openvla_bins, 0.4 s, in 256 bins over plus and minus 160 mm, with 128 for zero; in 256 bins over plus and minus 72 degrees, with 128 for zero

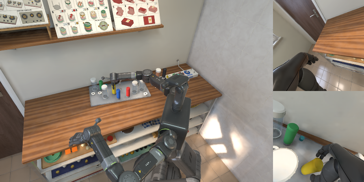R -232 -50 1712, -5 74 67, -1 -67 74, 53, tips 15 13 124, 24 80 125, 6 81 125, -10 40 66, -22 39 60. L -335 328 1036, -4 74 67, 95 23 -20, 96, tips 15 12 123, 21 -106 124, 4 -106 125, -13 -107 122, -28 -104 102. Base. Camera 2064, 4 -74 -68

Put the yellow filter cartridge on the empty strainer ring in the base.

128 128 128 128 128 128 110 128 133 128 128 123 128 128 123 128 128 128 128 128 128 128 128 128 128 128 128 128 255 128 128 128 128 128 128 128 128 128 128 128 128 128 128 128 128 128 128
